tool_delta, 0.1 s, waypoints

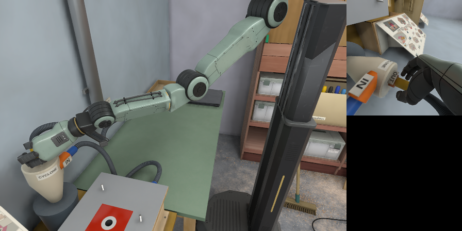R -460 472 561, -82 44 36, -39 3 -92, 47, tips 18 23 148, 31 90 150, 8 88 150, -13 49 75. Base. Camera 838, -1 52 86, 100 1 0

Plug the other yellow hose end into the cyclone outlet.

R501500498500500500499t500500500i499500500m500501500r500500504 B500500500
